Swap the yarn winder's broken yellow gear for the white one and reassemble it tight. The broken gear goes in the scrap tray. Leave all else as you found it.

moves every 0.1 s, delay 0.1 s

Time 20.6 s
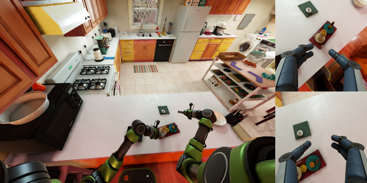C546 R605688363507582557599502485054t500464646i512535647m488535647e570661259 L539682317545582536578485439040t500529645i512472646m488472646e451663241

R501519499e500519504 L502519499e501520503
R501512499 L502512499
hold
hold
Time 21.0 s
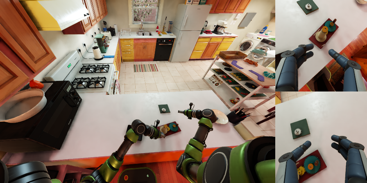C546 R605687362507582557599502485054t500464646i512535647m488535647e570661259 L539681317545582537578485439040t500529645i512472646m488472646e451663241

hold
hold
hold
L505502502499502503500
L509502505498505505500t500495499i500504499m500504499
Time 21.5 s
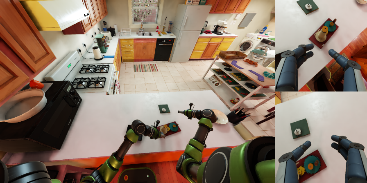C546 R605687362507582557599502485054t500464646i512535647m488535647e570661259 L540682317544582536577485438040t500529645i512472646m488472646e452663242

L514501509496509509500t500499500i500502500m500502500
L516502512495511512500t500494498i500505499m500505499
L519501514494513514500t500501501i500500501m500500501
L520502515494514515500
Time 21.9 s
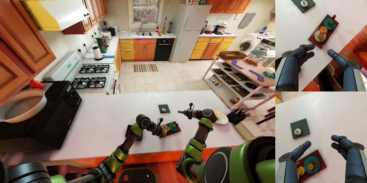C546 R605687362507582557599502485054t500464646i512535647m488535647e570661259 L544682321538589526571491430032t500525644i512476646m488476646e461660253

L521502515494514515500
L521502515494514515500t500501500
L521501515494514515500
L521501515494514515500
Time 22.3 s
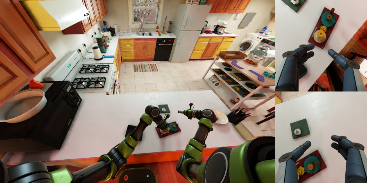C546 R605687362507582557599502485054t500464646i512535647m488535647e569661259 L551683327524596514559497419036t500527645i512474647m488474647e475652267

L521502515494514515500
L520502514494514515500
L520502513494513514500
L517504511495512513500
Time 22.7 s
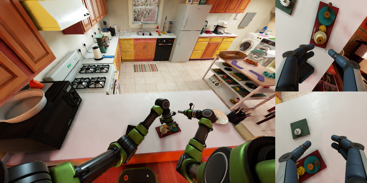C546 R605687362507582557599502485054t500464646i512535647m488535647e569661259 L557683332508600504545500410036t500527645i512474647m488474647e489639280

L512509507497508509500
L507513503498505505500
L503512500
hold
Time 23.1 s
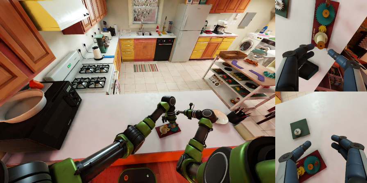C546 R605687362507582557599502485054t500464646i512535647m488535647e569661259 L560687334500600500537500407036t500527645i512474647m488474647e495631285

hold
hold
hold
hold
hold
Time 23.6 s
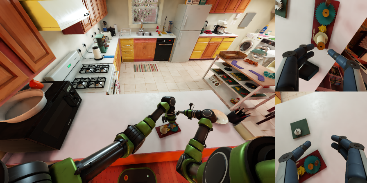C546 R605687362507582557599502485054t500464646i512535647m488535647e569661259 L560687334500600500537500407036t500527645i512474647m488474647e495631286

hold
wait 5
L501502498500504500500
L500503498500507500500
L501505498500512500500
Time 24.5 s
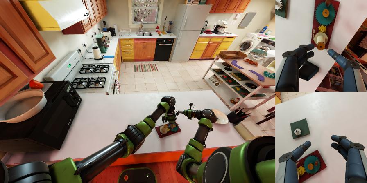C546 R605687362507582557599502485054t500464646i512535647m488535647e569661259 L560688334500600500535500406036t500527645i512474647m488474647e496630286

L501506498500515501500
L502506498501516501500
L501506498501515500500
L501506499500513500500
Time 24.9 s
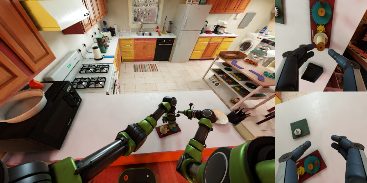C546 R605687362507582557599502485054t500464646i512535647m488535647e569661259 L560689334500600500519500402036t500527645i512474647m488474647e499627287

L500507499500510500500
L500508498500508501500
L500509498500507500500
L501509498500507500500
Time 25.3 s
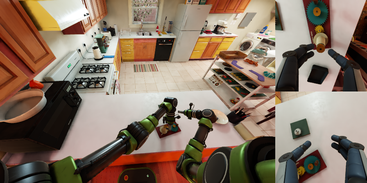C546 R605687362507582557599502485054t500464646i512535647m488535647e569661259 L560692334500600500506500400036t500527645i512474647m488474647e501623288

L500509498500506500500
hold
hold
hold
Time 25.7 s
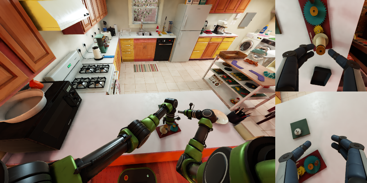C546 R605687362507582557599502485054t500464646i512535647m488535647e569661259 L560694334500600500500500400036t500527645i512474647m488474647e502621289

hold
Lt500495500i500506500m500506500
hold
Lt500495500i500506500m500506500
Lt500495500i500506500m500506500
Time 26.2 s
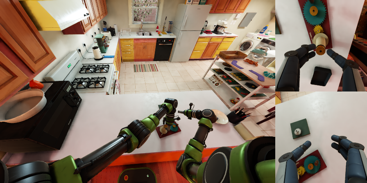C546 R605687362507582557599502485054t500464646i512535647m488535647e569661259 L560694334500600500500500400026t500523645i512479647m488479647e502621289

Lt500495500i500506500m500506500
Lt500495500i500506499m500506499
Lt500495500i500501499m500506499
Lt500495498i500506498m500505498
Lt500482492i500516494m500514494
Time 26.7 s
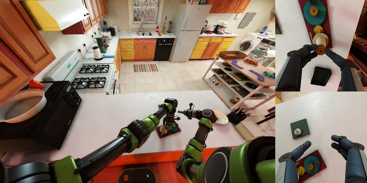C546 R605687362507582557599502485054t500464646i512535647m488535647e569661259 L560694334500600500500500400018t500518646i512482647m488485647e502621289

Lt500476487i500522491m500519491
L501501498500499500500t500477489
L501504498500497500500
L501505499500492500500t500475487i500522490m500521491
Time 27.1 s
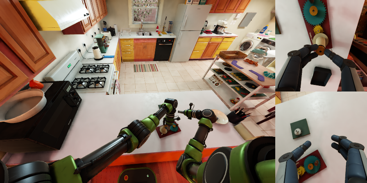C546 R605687362507582557599502485054t500464646i512535647m488535647e569661259 L560695334500600500501500400014t500516644i512485646m488486646e502621289

L501506499500486500500t500473485i500524489m500523489
L501507499500480500500t500470483i500526488m500526488
L501506499500477500500
L501506499500476500500
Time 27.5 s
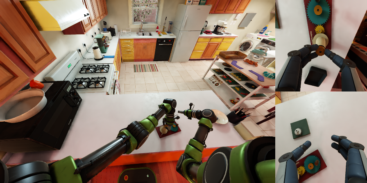C546 R605687363507582557599502485054t500464646i512535647m488535647e570661259 L560695334500600500520500402013t500516644i512485646m488486646e499626289

L501506499500476500500
L501506499500480500500
hold
hold
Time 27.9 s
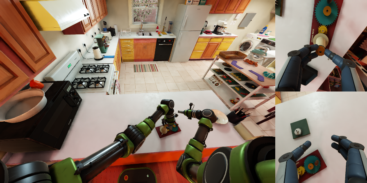C546 R605687363507582557599502485054t500464646i512535647m488535647e570661259 L560695334500600500542500409013t500516644i512485646m488486646e496631286

hold
hold
L501504499500492501500t500475487i500522491m500521491
L501503499500482501500t500480491i500518493m500517493
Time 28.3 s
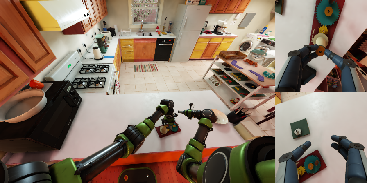C546 R605687363507582557599502485054t500464646i512535647m488535647e570661259 L560695334500600501545500411013t500516644i512485646m488486646e495632286

L501502500500465500500t500482492i500516494m500515494
L501502500500451500500t500484494i500514495m500513495
L501501500500441500500t500485495i500513496m500512496
L501500500500438500500t500486495i500512496m500511496
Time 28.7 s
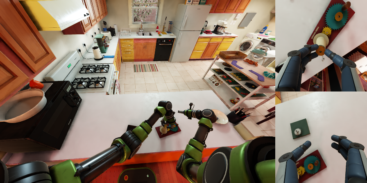C546 R605687362507582557599502485054t500464646i512535647m488535647e569661259 L560695334499600500582501443015t500517645i512485646m488486646e489640279

L501501499500437499500t500486495i500511496
L501501499501437499500t500487496i500510497m500509497
L501501499501438499500t500489496i500509497m500508497
L501501500501442500500i500508497
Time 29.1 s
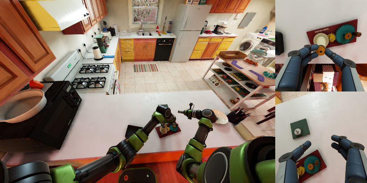C546 R605687362507582557599502485054t500464646i512535647m488535647e569661259 L560695334499600500599501516015t500518645i512485647m488486646e483648270

L501501500501459500500t500490497m500507498
Lt500491497i500507498m500506498
L501501499501493500500t500493497i500506498m500505498
Lt500495499i500504499m500504499
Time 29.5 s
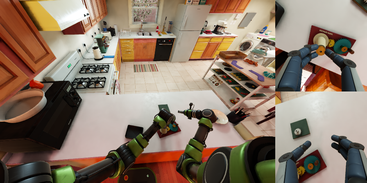C546 R605687362507582557599502485054t500464646i512535647m488535647e569661259 L560694335500600500587500550016t500518645i512484647m488485646e483649267

L501501499500500500500t500494498i500505498
Lt500495499i500504499m500504499
L501501499500502500500t500498499i500502499m500501499
L501502499500507500500t500501500i500499500m500499500
L500502499500526500500t500502500i500498500m500498500
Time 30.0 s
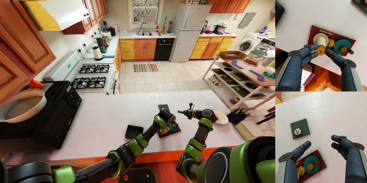C546 R605687362507582557599502485054t500464646i512535647m488535647e569661259 L560694335500600500587500549017t500519645i512484647m488485647e483650267

L500502499500547501500t500503500i500497500m500497500
L501501499500562500500t500504500i500496500m500495500
L502500498499567500500t500505500i500494500m500493500
L502500498499568499500t500505500
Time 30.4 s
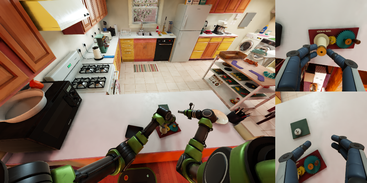C546 R605687362507582557599502485054t500464646i512535647m488535647e569661259 L560695334499600500600501496025t500523645i512480647m488481647e485646273

L502499498499568500500t500502500
L502500498500568499500t500499500
L502500498500568500500
L501500498499568500500
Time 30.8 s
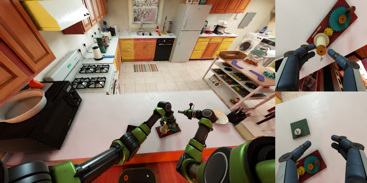C546 R605687362507582557599502485054t500464646i512535647m488535647e569661259 L560695334500600501565501424032t500526645i512476647m488476647e493635283

L501499498499564500500
L500499497499545500500
L500499497499523500500
L500500497
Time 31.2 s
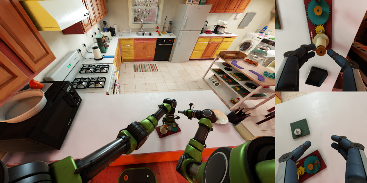C546 R605687362507582557599502485054t500464646i512535647m488535647e569661259 L560695334500600500503500400031t500525645i512476647m488476647e501622289

hold
R501501499
hold
hold
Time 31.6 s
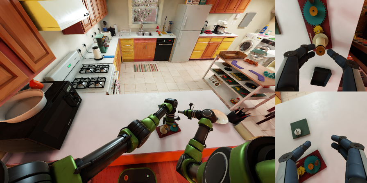C546 R605687362507582557599502485054t500464646i512535647m488535647e569661259 L560695334500600500500500400031t500525645i512476647m488476647e502621289

hold
hold
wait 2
Lt500495500i500506500m500505500
hold
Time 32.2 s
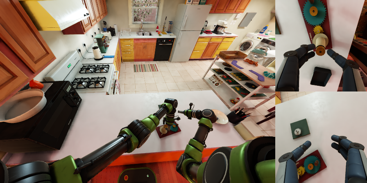C546 R605687362507582557599502485054t500464646i512535647m488535647e569661259 L560695334500600500500500400029t500524645i512477647m488477647e502621289

Lt500495500i500506500m500505500
Lt500495500i500506500m500505500
Lt500495500i500506500m500505500
Lt500501500i500501499m500505500
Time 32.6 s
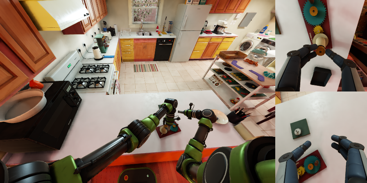C546 R605687362507582557599502485054t500464646i512535647m488535647e569661259 L560695334500600500500500400020t500520646i512483647m488483647e502621289

Lt500493497i500507497m500505498
Lt500480491i500517493m500514494
Lt500469483i500525489m500523489
Lt500467481i500527487m500525488
L500501498
L500503499500498500500t500469483m500525488
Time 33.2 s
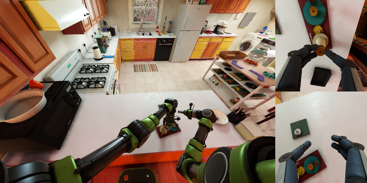C546 R605687362507582557599502485054t500464646i512535647m488535647e569661259 L560695334500600500500500400015t500517644i512485647m488484646e502621289

L500505499500493500500
L500506499500486500500
L500507499500480501500
L499507499500477501500
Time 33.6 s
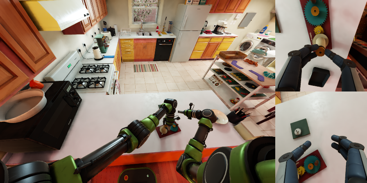C546 R605687362507582557599502485054t500464646i512535647m488535647e569661259 L560695334500600500510500401015t500517644i512486646m488484646e500624289

L499507498500477500500
L499506498500477500500i500524489
L499506498500477500500
L499507498499476500500
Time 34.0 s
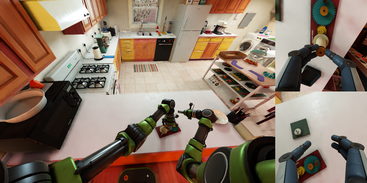C546 R605687363507582557599502485054t500464646i512535647m488535647e569661259 L560695334500600501537501407014t500517644i512486646m488484646e496630286

L499507498499480500500
hold
hold
hold
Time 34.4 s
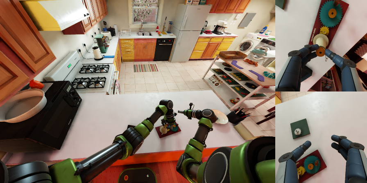C546 R605687363507582557599502485054t500464646i512535647m488535647e569661259 L560695335500600500555500416015t500517644i512486646m488484646e494634284

hold
L499504498500492501500t500473486i500521491m500523490
L499502498500482501500t500475488i500518492m500520491
L499502498500467501500t500477489i500517493
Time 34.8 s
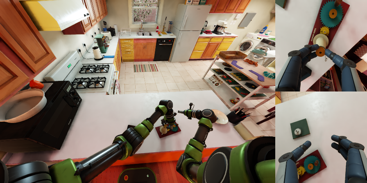C546 R605687362507582557599502485054t500464646i512535647m488535647e569661259 L560695334500600500559500419015t500517644i512486646m488484646e492635283

L500501499500455500500t500479490i500516493m500518492
L500500499500447500500t500479491i500515494m500518493
L500500499500444500500t500480491m500517493
L500500498500443500500
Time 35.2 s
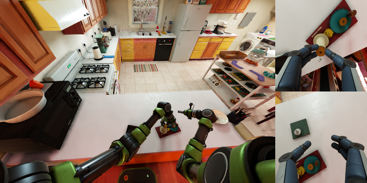C546 R605687362507582557599502485054t500464646i512535647m488535647e569661259 L560695334499600500592501460015t500517644i512486646m488484646e486644276

L500500498501443499500
L500500498501443499500
L500500498501446499500i500514494
L501500499501462500500
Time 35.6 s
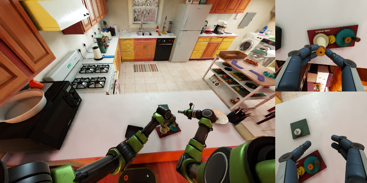C546 R605687362507582557599502485054t500464646i512535647m488535647e569661259 L560695334500600500596500526016t500518644i512486646m488484646e482649268

hold
hold
hold
Lt500485495i500510497m500512496
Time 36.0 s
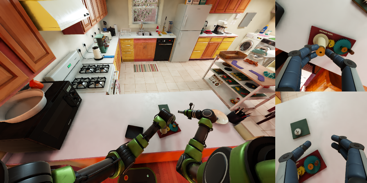C546 R605687362507582557599502485054t500464646i512535647m488535647e569661259 L560695335499600500587500549016t500518644i512486646m488484646e483649267

Lt500489497i500507498m500509497
L501500498500501500500t500496499i500503499m500503499
L501501498500507500500t500501500i500500499m500499500
L501501498500526500500t500502499i500498499m500498499
L501501498500547500500t500502499i500497499m500497499
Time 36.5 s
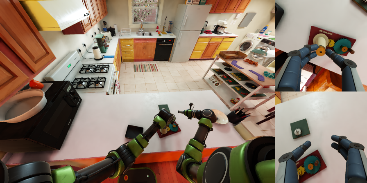C546 R605687362507582557599502485054t500464646i512535647m488535647e569661259 L560695335499600500592500540020t500520645i512484646m488483646e483649267

L501501498500561500500t500503500i500496500m500496500
L502500498499567500500t500504500i500494500m500495500
L502500499499568500500i500495501m500496501
L502500499499568500500t500502501
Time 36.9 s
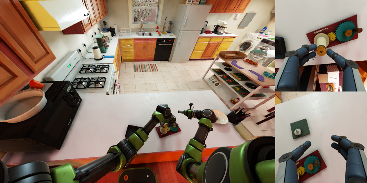C546 R605687362507582557599502485054t500464646i512535647m488535647e569661259 L560695334499600501594501466029t500524645i512478646m488478646e486644276

L501500499499568499500
L501500498500568499500i500499500
L501500498500568500500
L501500497499564500500
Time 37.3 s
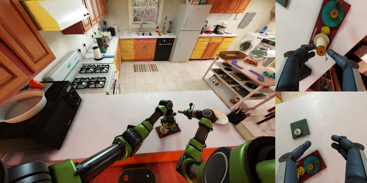C546 R605687362507582557599502485054t500464646i512535647m488535647e569661259 L560695334500600501539501408031t500525646i512477647m488477647e495631285

L500499497499545501500
L500499497499523501500
hold
hold
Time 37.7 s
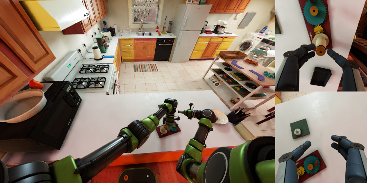C546 R605687362507582557599502485054t500464646i512535647m488535647e569661259 L560695334500600500500500400031t500525646i512477647m488477647e502621289

L500500497500500500500
hold
hold
L501501498500499500500t500495500i500504500m500504500
L500501499500497500500t500494500i500505500m500505500
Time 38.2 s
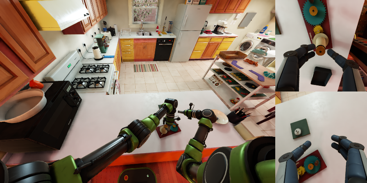C546 R605687362507582557599502485054t500464646i512535647m488535647e569661259 L560695334500600500500500400031t500525646i512477647m488477647e502621289

L500500499500494500500t500494500i500505500m500505500
L500500499501488500500t500495500i500505500m500505500
L501500499501471500500t500495498i500503499m500503499
L501501499501453500500t500490496i500507498m500507498
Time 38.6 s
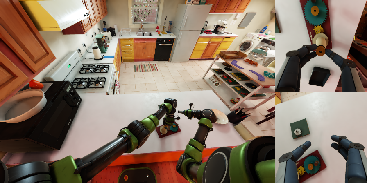C546 R605687362507582557599502485054t500464646i512535647m488535647e569661259 L560695334500600500509500400019t500519646i512482647m488483647e499625288

L501501499500440500500t500487495i500508497m500509497
L501500499500435499500t500486495i500509497m500509497
L501500499500434499500t500485494i500509497m500509497
L500500500500433499500t500486494
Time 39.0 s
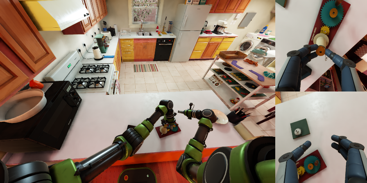C546 R605687362507582557599502485054t500464646i512535647m488535647e569661259 L560695334499600500571501430016t500517645i512484646m488485646e489639280

L500500500500433500500t500487495m500508497
L500501499501433500500i500508497m500507497
L500501499501434500500t500488495
L500500499501437500500i500507497
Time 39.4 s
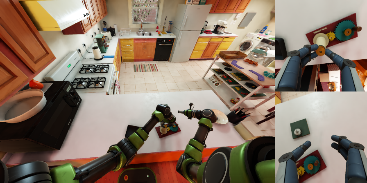C546 R605687362507582557599502485054t500464646i512535647m488535647e569661259 L560695334499600499600501503015t500517645i512484646m488485646e483648270

L501500499501456499500
L501500499502477500500t500485494i500508497m500507497
Lt500484494i500509497m500509497
Lt500484493i500510496
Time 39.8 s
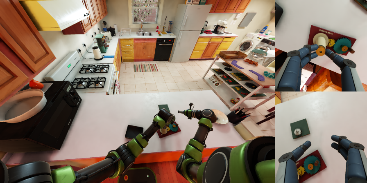C546 R605687362507582557599502485054t500464646i512535647m488535647e569661259 L560695334501600500587499549015t500517645i512485646m488485646e482650266

Lm500510496
Lt500488495i500508497m500508497
L500500499500502501500t500496499i500503499m500503499
L500500499500508501500t500501500i500499500m500499500
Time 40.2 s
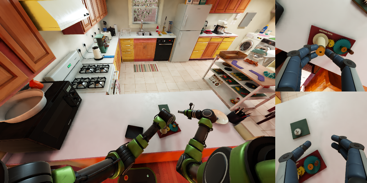C546 R605687362507582557599502485054t500464646i512535647m488535647e569661259 L560695334500600500587500549016t500517645i512484646m488485646e482650266

L500501499500526501500t500502500i500498500m500498500
L500501498500547501500t500503500i500497500m500496500
L501501498500561500500t500503500i500496500m500495500
L502500498499567500500t500504500i500495501m500494501
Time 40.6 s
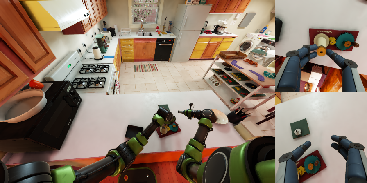C546 R605687362507582557599502485054t500464646i512535647m488535647e569661259 L560695334499600501600501506024t500522645i512481646m488481646e484648271

L502500499499568499500t500503500i500496501
L502500499499569499500i500497500
L502500499499568499500i500498500
L502500498500568500500m500499500
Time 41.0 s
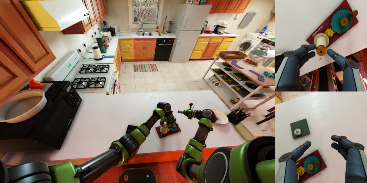C546 R605687362507582557599502485054t500464646i512535647m488535647e569661259 L560695334500600501572501431031t500525645i512477646m488477647e490638281

L501500498500568500500
L500500497499564500500
L500499496499545500500
L500498496499523501500
